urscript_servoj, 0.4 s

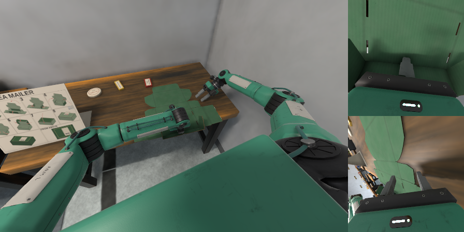R joints 49 56 -59 58 120 -74 -6, 639 -463 823, 12 70 -71, -11 -70 -71, 60. L joints 62 -8 -95 82 48 -80 84, 476 -220 797, 25 -11 -96, -17 -98 7, 0. Torso joints 661. Base. Head -24 52. Camera 123 -34 1445, 56 -25 -79, -41 -91 0
servoj([0.8546, 0.9801, -1.0215, 1.0115, 2.1008, -1.2986, -0.1070]) # right
rq_move(117) # right
servoj([1.0837, -0.1396, -1.6534, 1.4268, 0.8342, -1.3924, 1.4745]) # left
rq_move(255) # left
set_torso([0.661])
set_base([0.000, 0.000, 0.0000])
set_head([-0.4170, 0.9067])

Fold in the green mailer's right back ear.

servoj([0.8565, 0.9790, -1.0223, 1.0127, 2.0984, -1.2981, -0.1034]) # right
servoj([1.0853, -0.1409, -1.6710, 1.4116, 0.8396, -1.3716, 1.4743]) # left
rq_move(254) # left
set_torso([0.660])
set_head([-0.4149, 0.9062])
